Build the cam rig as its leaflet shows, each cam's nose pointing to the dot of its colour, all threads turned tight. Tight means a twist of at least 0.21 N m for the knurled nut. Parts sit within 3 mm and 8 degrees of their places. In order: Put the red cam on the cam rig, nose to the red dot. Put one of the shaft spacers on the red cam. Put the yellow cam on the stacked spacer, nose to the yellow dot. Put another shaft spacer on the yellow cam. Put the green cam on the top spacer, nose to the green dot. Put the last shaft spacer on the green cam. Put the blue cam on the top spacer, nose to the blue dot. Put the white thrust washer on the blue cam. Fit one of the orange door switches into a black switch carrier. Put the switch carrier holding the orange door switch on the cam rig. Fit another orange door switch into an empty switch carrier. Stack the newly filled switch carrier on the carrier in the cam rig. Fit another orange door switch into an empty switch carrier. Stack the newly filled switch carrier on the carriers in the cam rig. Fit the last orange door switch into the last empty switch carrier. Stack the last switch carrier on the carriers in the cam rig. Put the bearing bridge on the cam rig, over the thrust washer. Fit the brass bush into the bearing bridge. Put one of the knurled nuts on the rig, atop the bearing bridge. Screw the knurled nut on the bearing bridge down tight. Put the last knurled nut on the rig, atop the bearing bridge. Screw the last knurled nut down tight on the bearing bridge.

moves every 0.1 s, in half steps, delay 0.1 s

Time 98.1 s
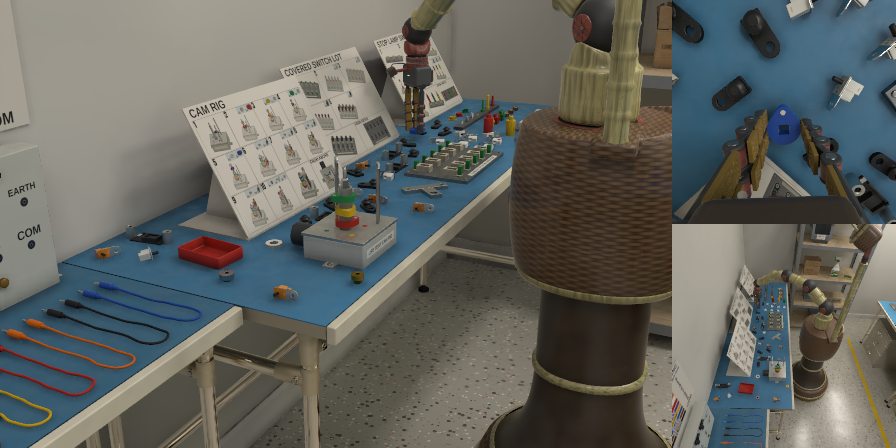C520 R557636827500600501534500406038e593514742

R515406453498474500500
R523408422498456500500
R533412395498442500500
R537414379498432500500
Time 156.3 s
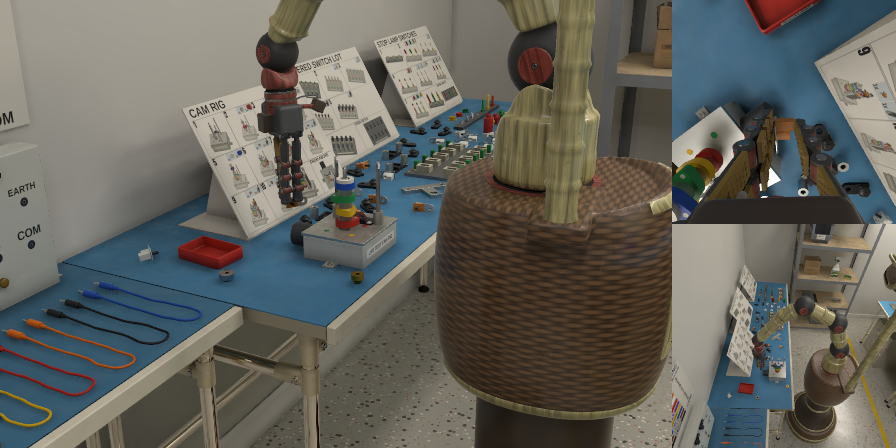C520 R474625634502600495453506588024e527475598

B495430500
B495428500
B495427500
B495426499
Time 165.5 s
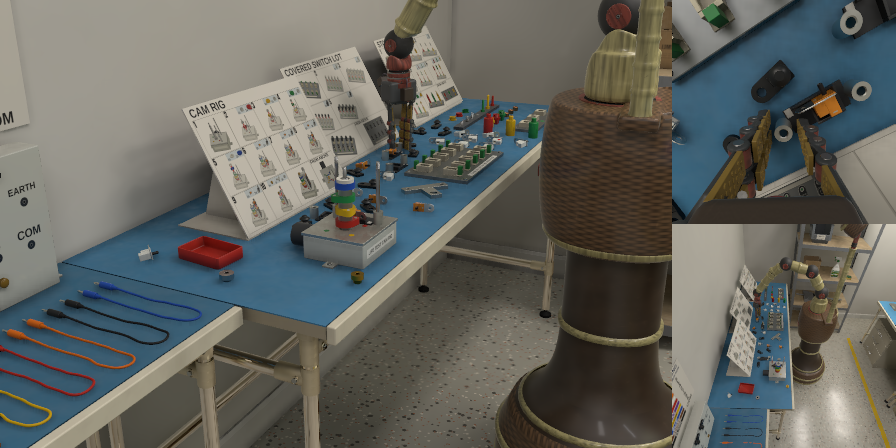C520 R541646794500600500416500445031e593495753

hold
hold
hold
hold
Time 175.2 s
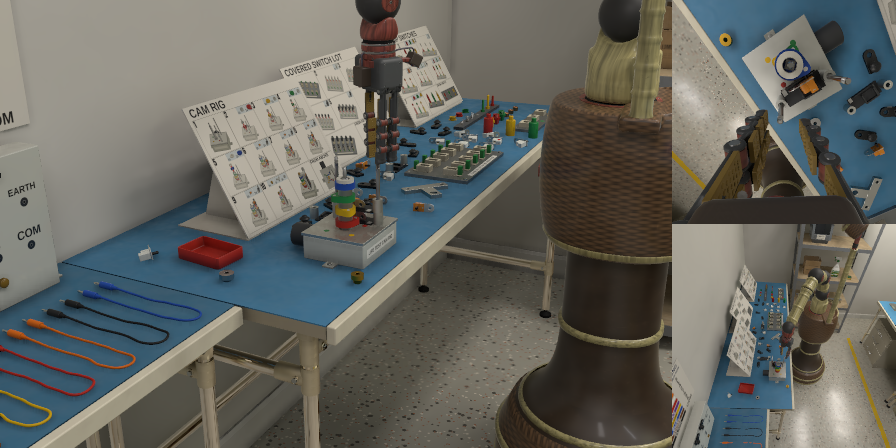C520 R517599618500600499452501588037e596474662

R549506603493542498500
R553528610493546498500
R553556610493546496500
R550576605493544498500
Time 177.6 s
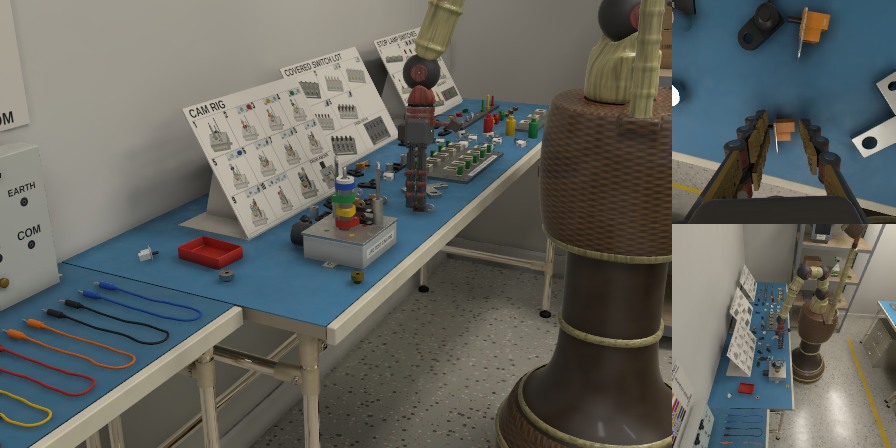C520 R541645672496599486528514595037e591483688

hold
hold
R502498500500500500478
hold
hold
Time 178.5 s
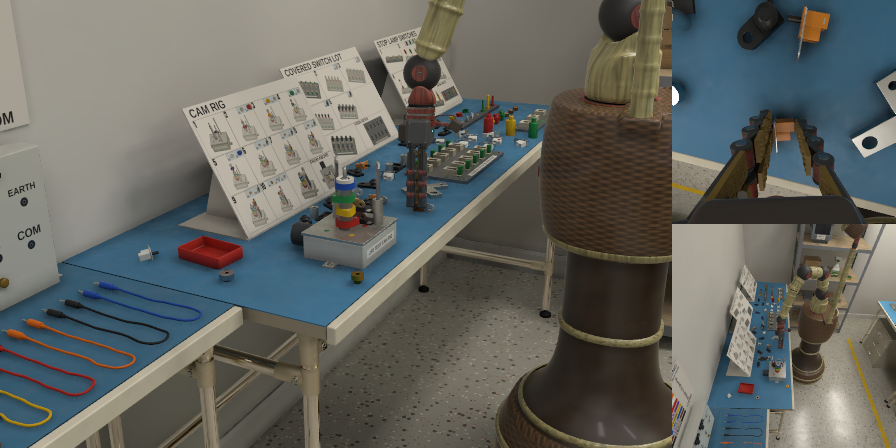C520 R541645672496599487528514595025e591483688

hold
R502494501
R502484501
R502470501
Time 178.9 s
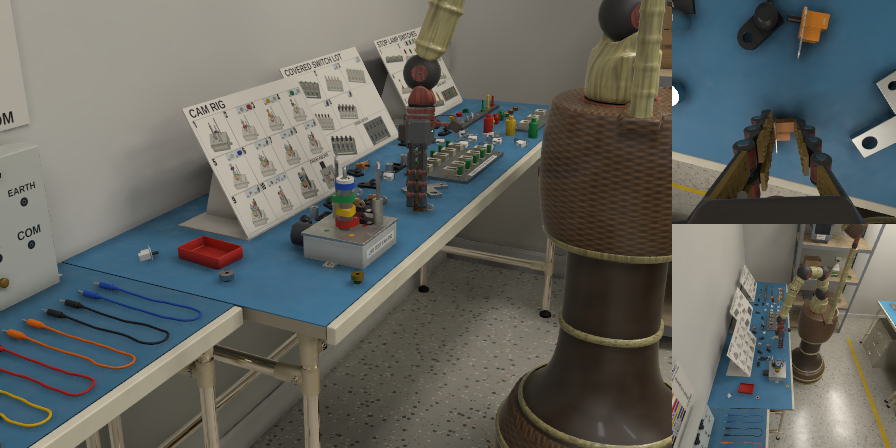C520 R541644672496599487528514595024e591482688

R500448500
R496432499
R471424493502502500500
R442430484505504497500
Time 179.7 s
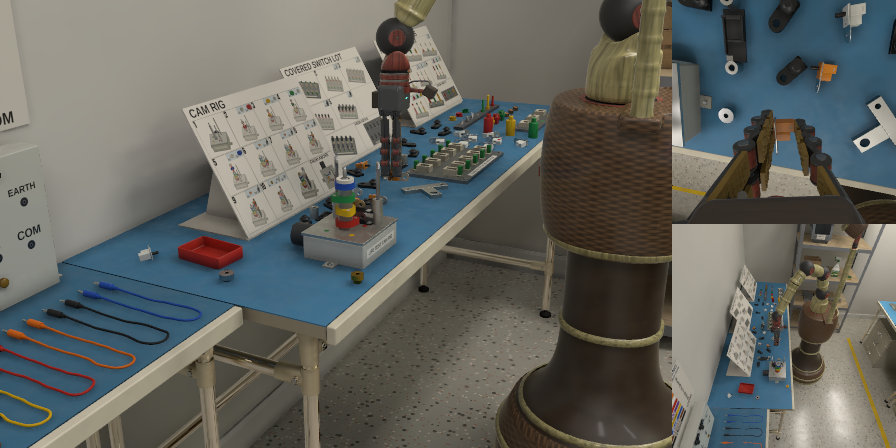C520 R519623666498600492533508594024e588478684

R376528468510508499500
R385548470508508500500
R414550477506506500500
R447536485
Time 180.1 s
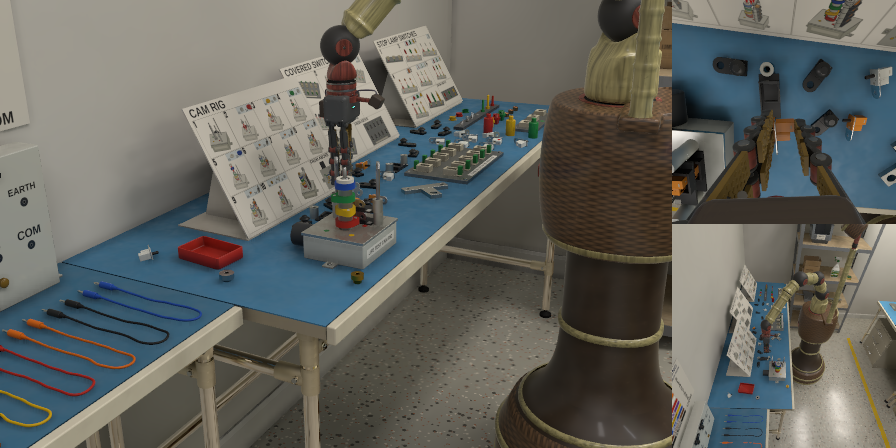C520 R494630660501600499539500592024e572496678

R478516493
hold
hold
hold
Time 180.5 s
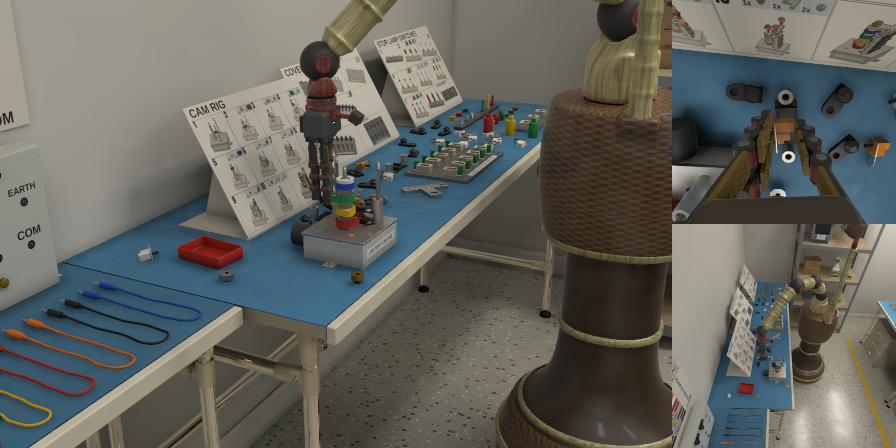C520 R489634658500600500539500592024e570499677

R503512503
R503524503
R505536505
R505536503
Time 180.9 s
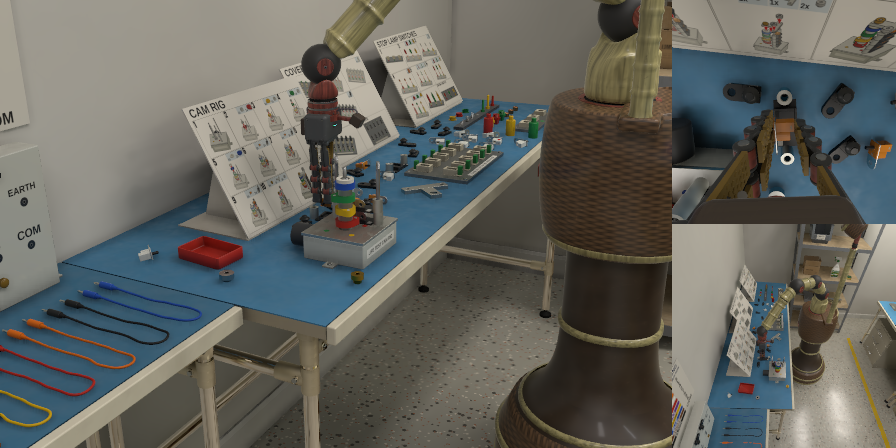C520 R489637659500600500539500592024e569502677

R505526503
R502514501
hold
hold
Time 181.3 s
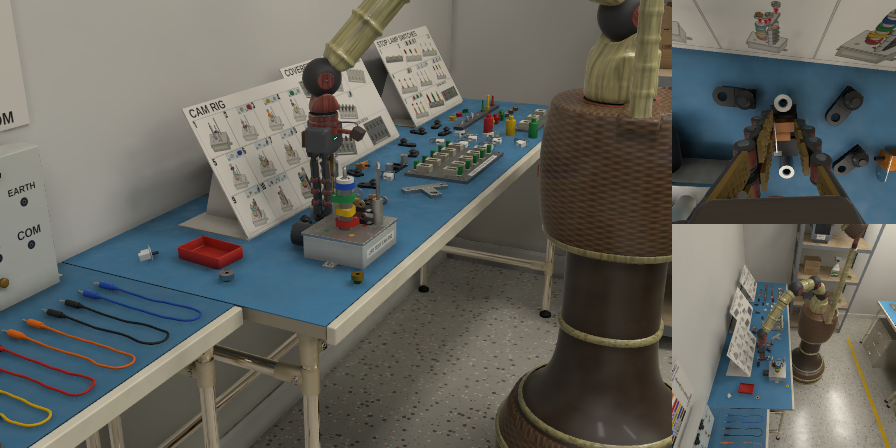C520 R489643659500600500539500592024e568505677

hold
hold
R504496501500500500510
R504496501500500500507
hold
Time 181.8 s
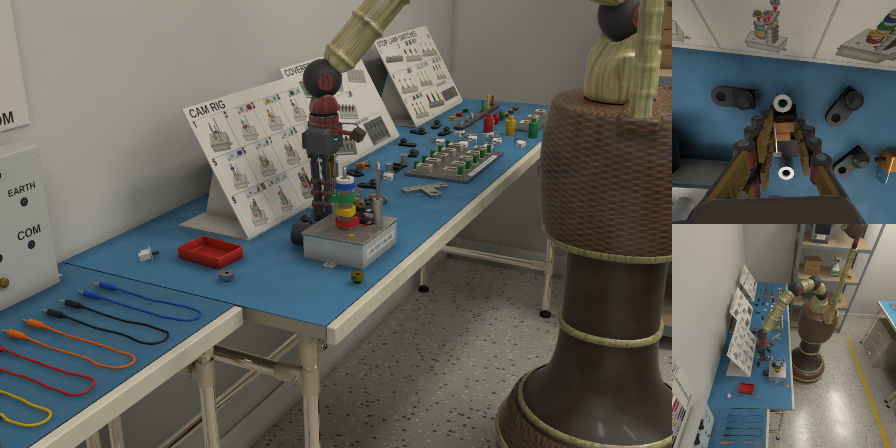C520 R490643659500600500539500592026e568505677

hold
R502494501
R502486501
R502476501
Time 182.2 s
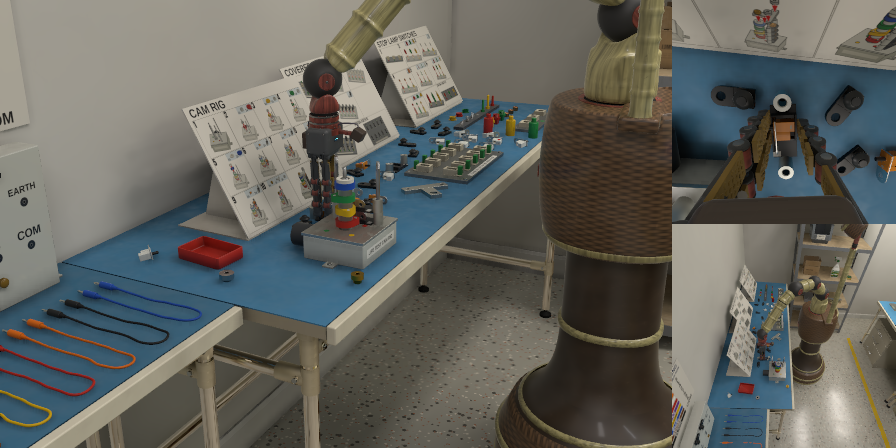C520 R490643659500600500539500592031e568504677

R502464500500498500500
R506458499500490500500
R515462494500468500500
R529476491500444500500
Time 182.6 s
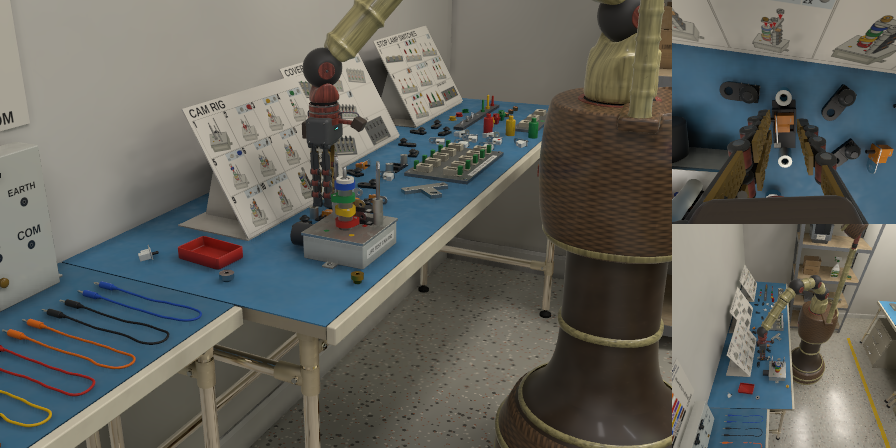C520 R490636659500600500530500595031e570499677

R538488486500424500500
R542494485500414500500
R544498485500410500500
R544504485500412498500
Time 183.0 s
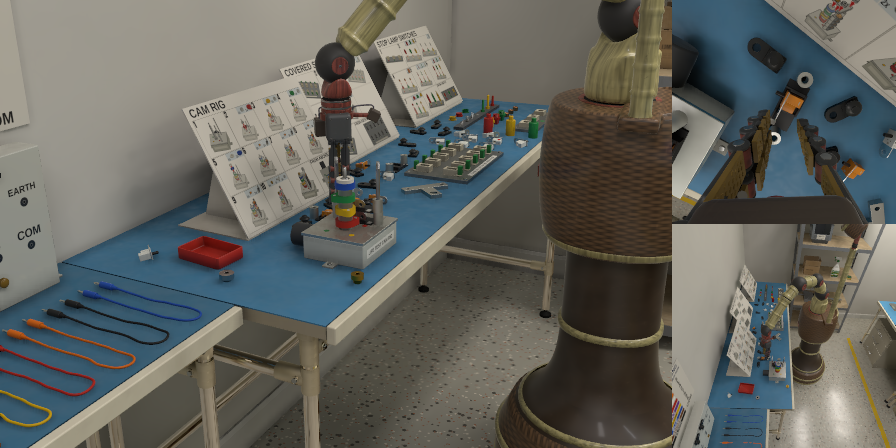C520 R498635655500600500473500596031e574495675

R534516487500426500500
R527532493500446500500
R514540497500472500500
R506540499
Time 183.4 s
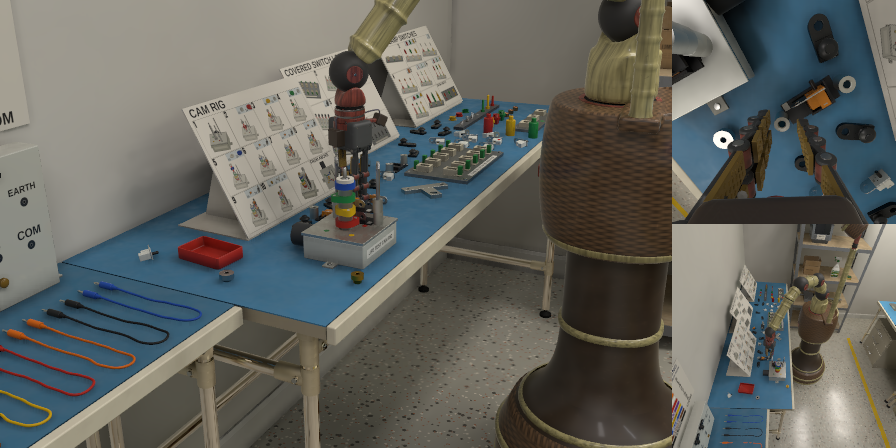C520 R503641653500600500437499578031e575496673

R502530501
R502514501
R502500501498500500500
hold
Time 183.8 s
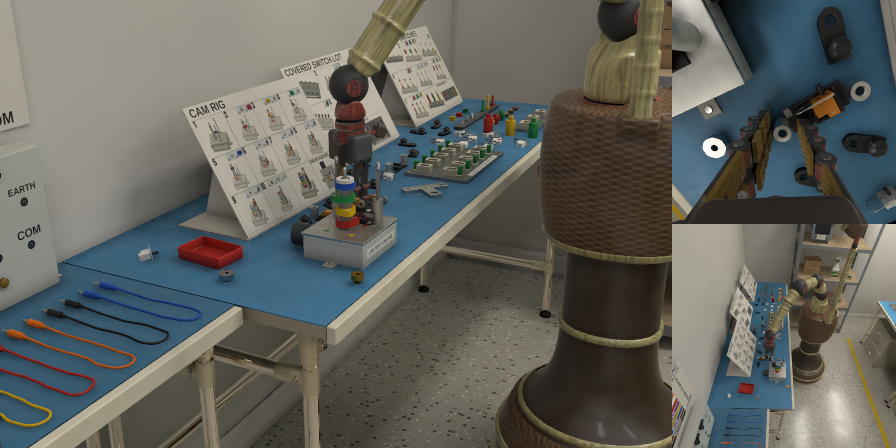C520 R503646653500600500437500578031e573500673

hold
hold
R502496500500500500478
hold
hold
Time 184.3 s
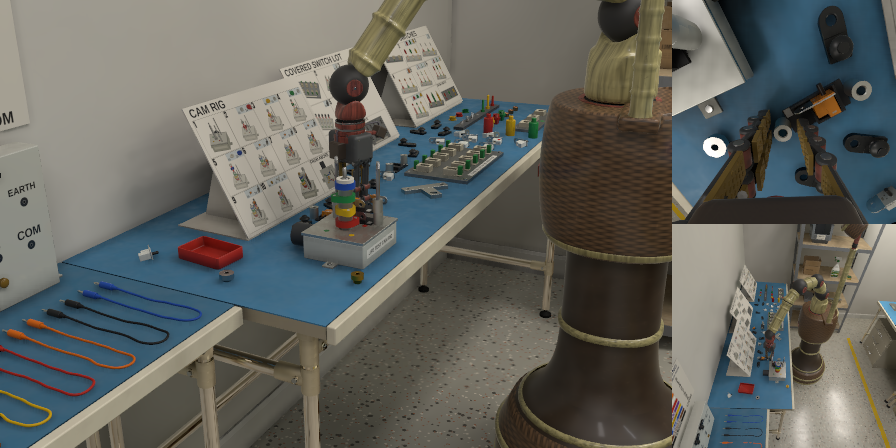C520 R503646653500600500437500578031e573500673

hold
hold
hold
hold
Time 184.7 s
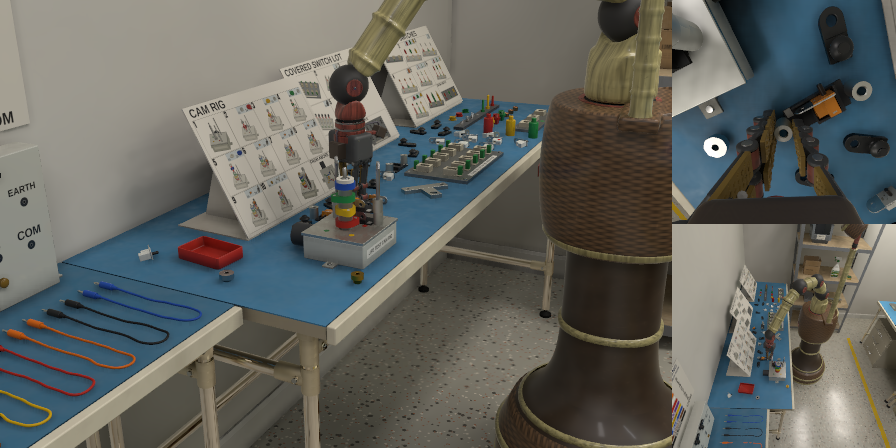C520 R503646653500600500437500578018e573500673

hold
R502494501
R502484501
R502468501
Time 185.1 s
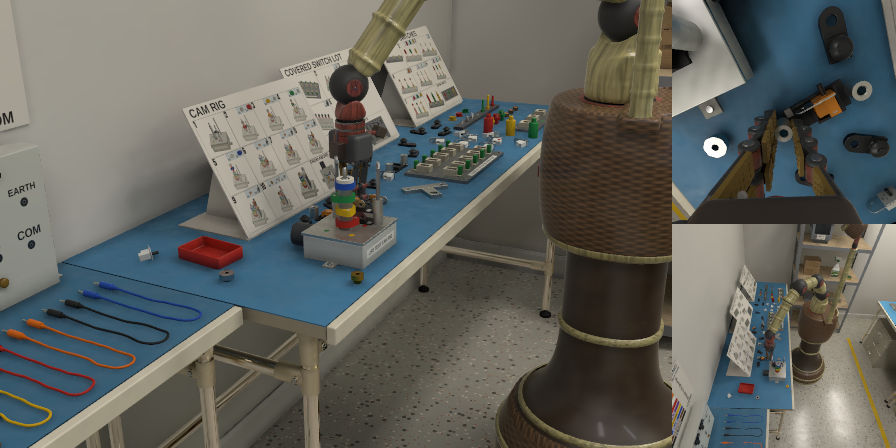C520 R503645653500600500437500578018e573499673

R502442501
R502416501
R502400500
R502394500
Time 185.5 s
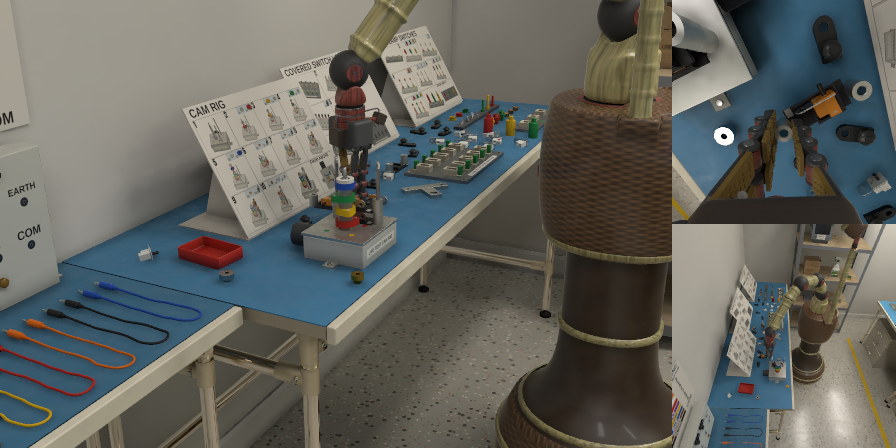C520 R503633653500600500437500578017e579490674

R504394491
R507394480502502500500
R516396450502504500500
R525398421500508500500
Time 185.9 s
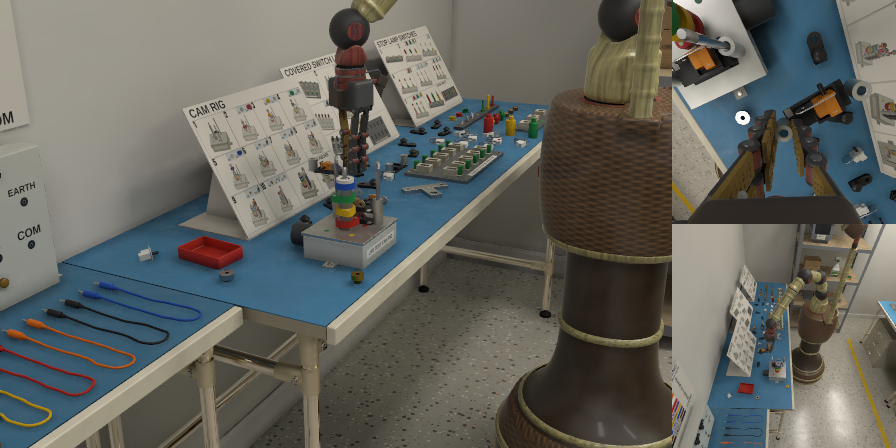C520 R504612651499600500438499578018e587478674

R533416395500510498500
R534436384500510498500
R536468383500510498500
R532490393498510500500
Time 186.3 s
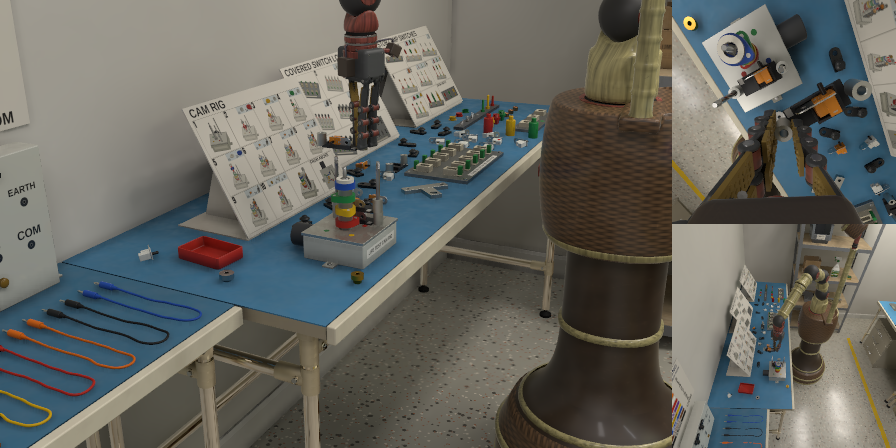C520 R510597629500600501443500582017e593474665

R527504421498508500500
R516504450
R509498479498502500500
hold
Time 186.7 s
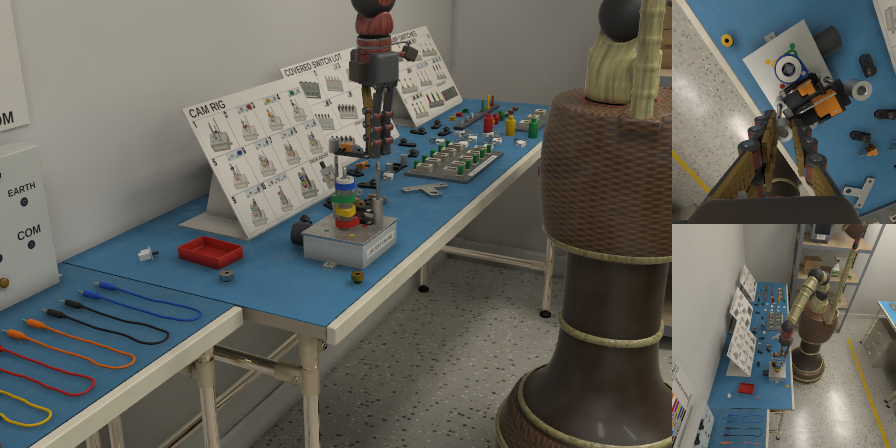C520 R514598614500600500446500584017e594476659

hold
hold
R504500499
R504502499
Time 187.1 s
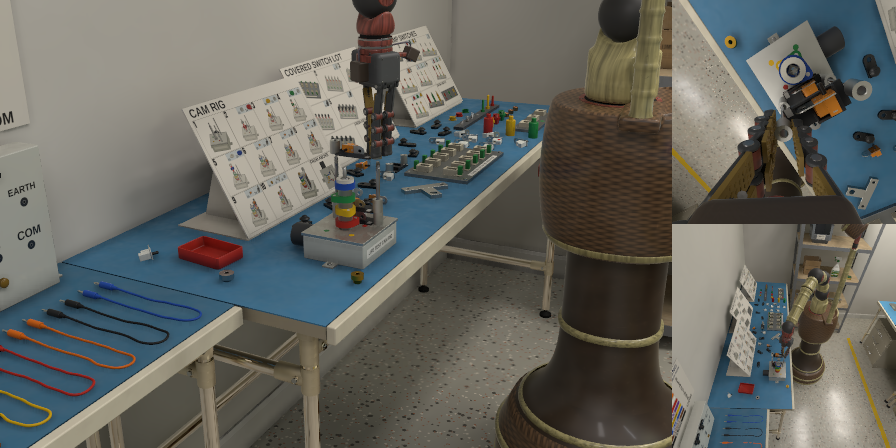C520 R515598614500600500447500585017e594476659

R504506501502502500500
R505510503
R505522503
R502534501
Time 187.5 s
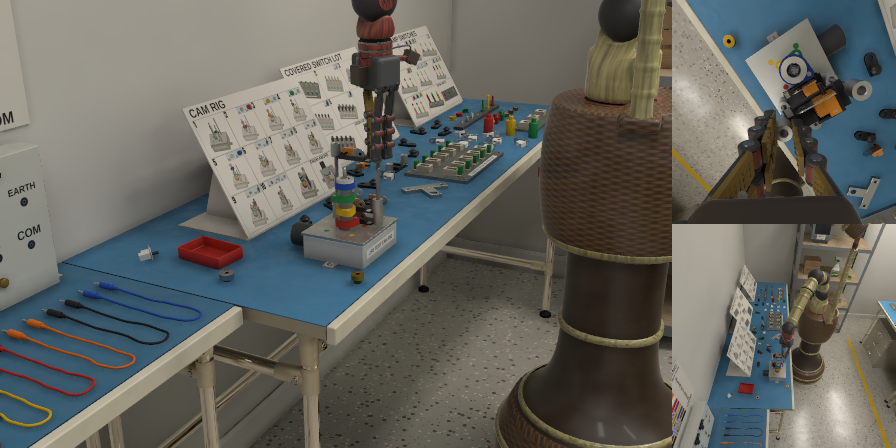C520 R515601614501600501448500585017e593478658

R502550501
R502556500
R502560501
R502556501
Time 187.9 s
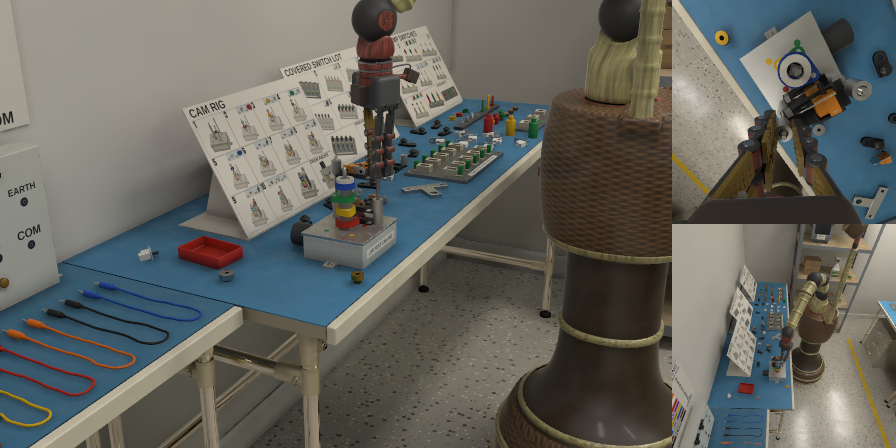C520 R515612614501600501448500585017e590483656

R502540501
R502518500
R502500500
hold
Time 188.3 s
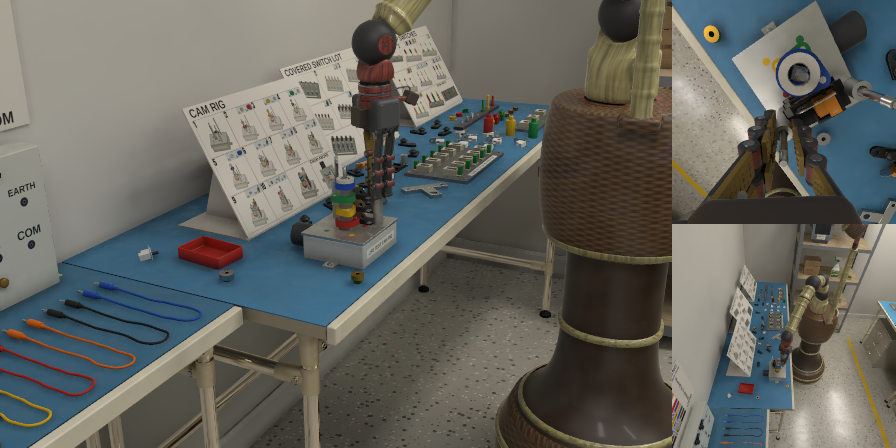C520 R515619614501600501448500585018e588486655

hold
R502496500
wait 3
R502498501500500500510
hold
hold
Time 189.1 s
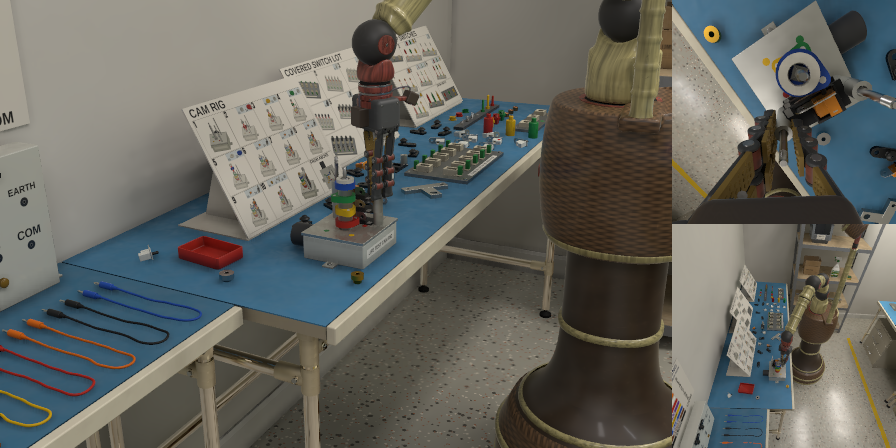C520 R515619614501600501448500585017e588487655

hold
R502496501
hold
hold
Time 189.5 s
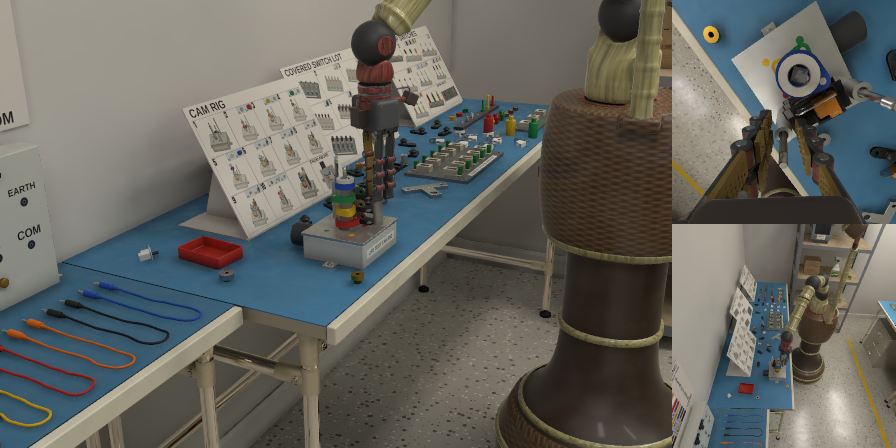C520 R515619614501600501448500585028e588486655

hold
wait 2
R502486500500500500509
R502472501
R502444501
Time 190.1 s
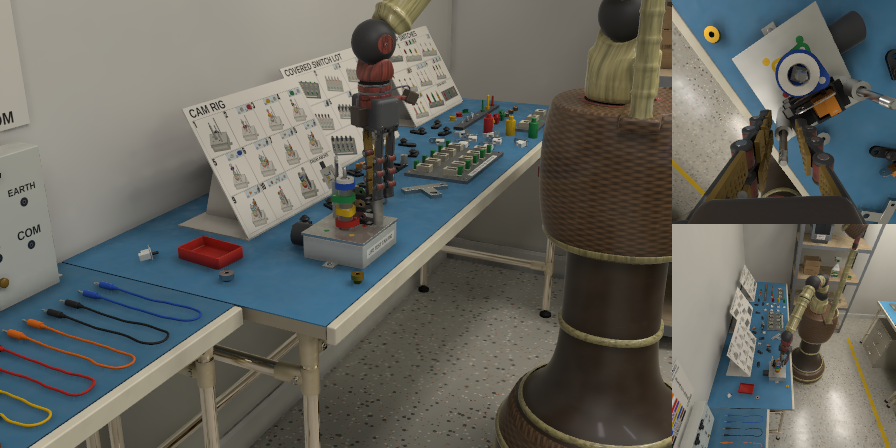C520 R514617614501600501448500585028e588485656

R504424501
R503414503
R505424513500504500500
R504446538498516499500
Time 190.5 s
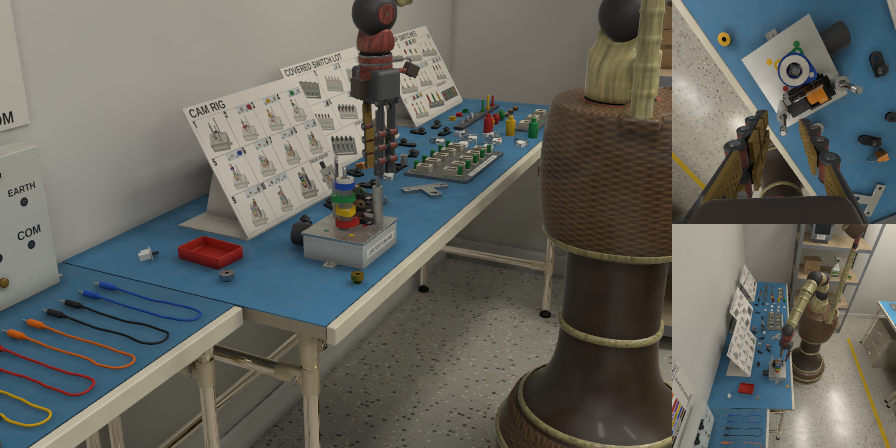C520 R515602615500600501448500586037e593477659

R503468569496530499500
R506492604495542497500
R507510622493550498500
R509536632493556498500
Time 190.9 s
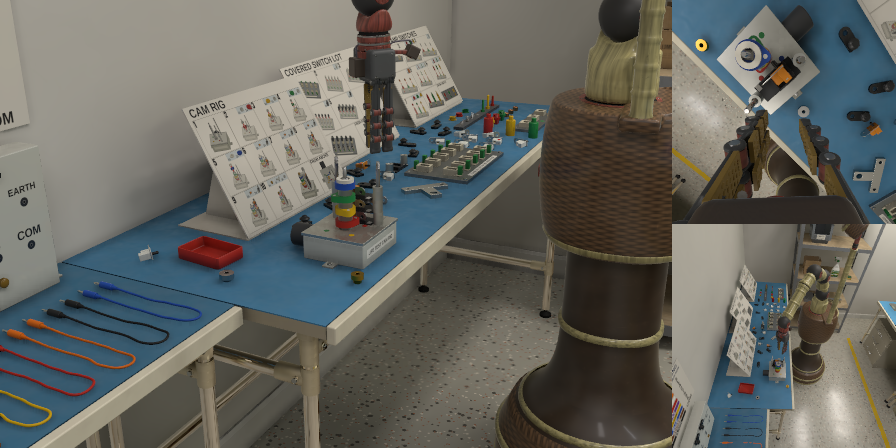C520 R515600633501600496473504596037e595471670

R507554632494556500500
R507566632494556500500
R507570630494556501500
R507570632494556501500
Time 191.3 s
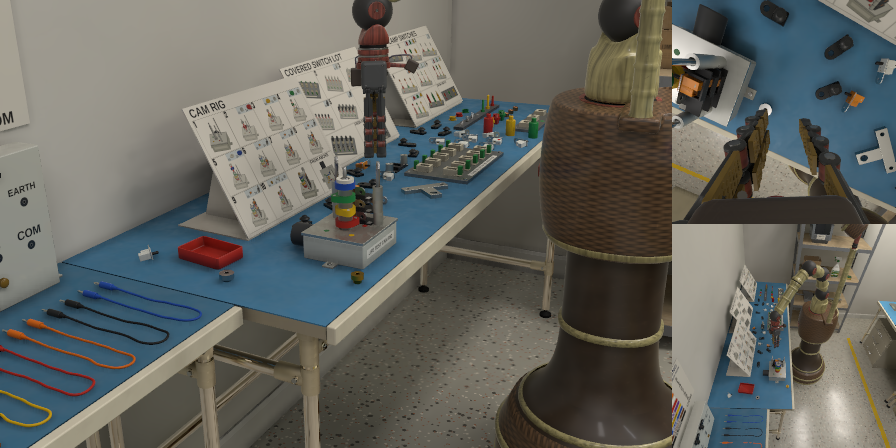C520 R516613661499600490513510599037e592473683

R508570628497554503500
R508570613497546503500
R506568589497536503500
R506554554499522502500
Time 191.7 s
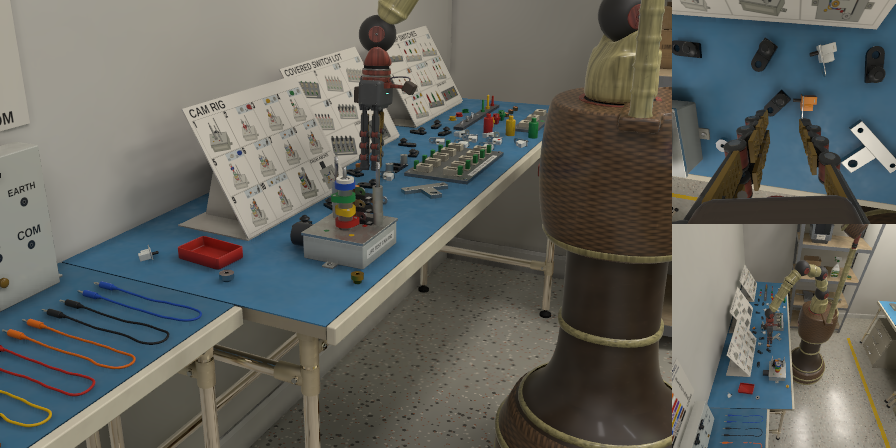C520 R517628684494599487545514588037e588478695

R504536524500510502500
R501516504
hold
hold
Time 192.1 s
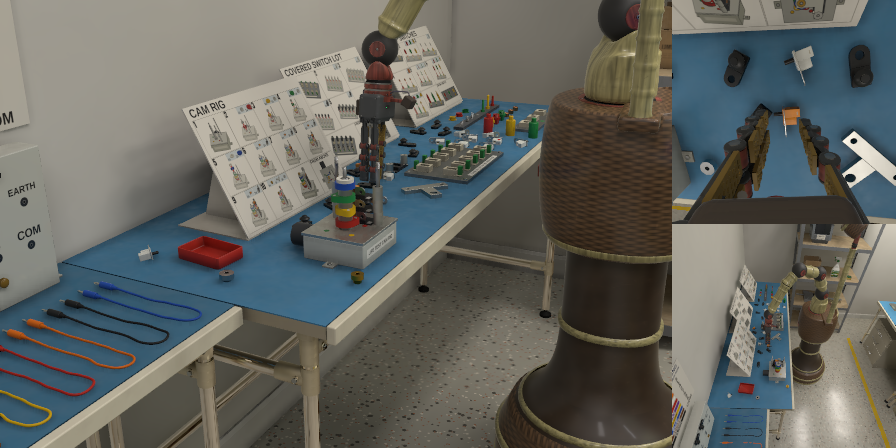C520 R517633687493599487549514586037e585481697

hold
R503508503
R503522505500498500500
R506542507500496500500
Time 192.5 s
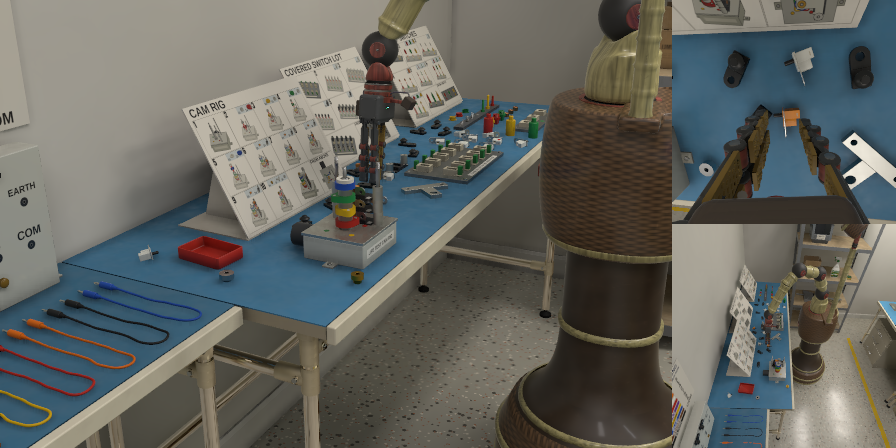C520 R517636687493599488548514587037e584483697

R504550507500494500500
R505540505
R503520503
hold
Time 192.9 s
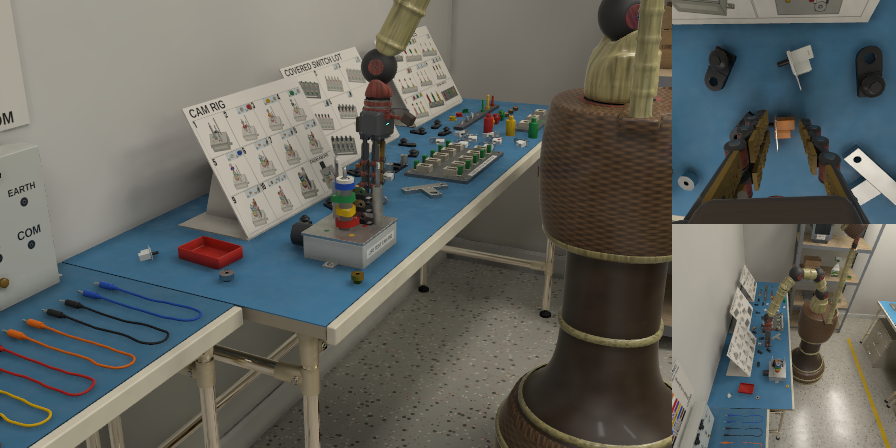C520 R517644688494599487546514588037e580488697

hold
hold
hold
R502498501
R502500501
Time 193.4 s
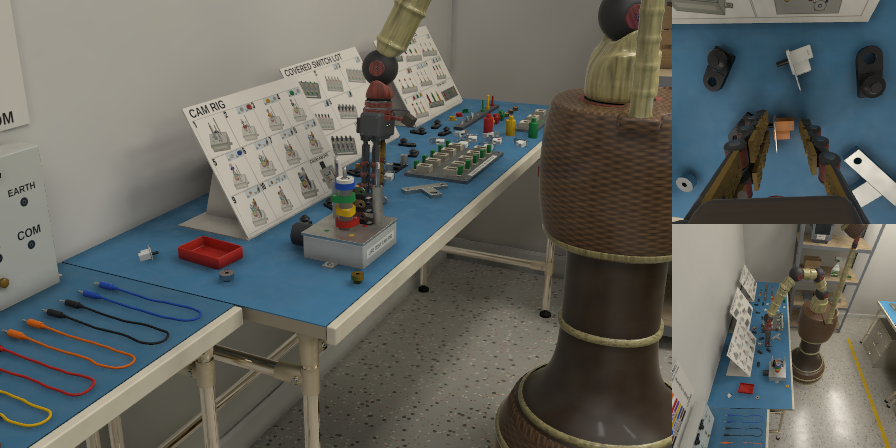C520 R517644688494599487546514588037e580488697

hold
hold
hold
R502496500500500500478
hold
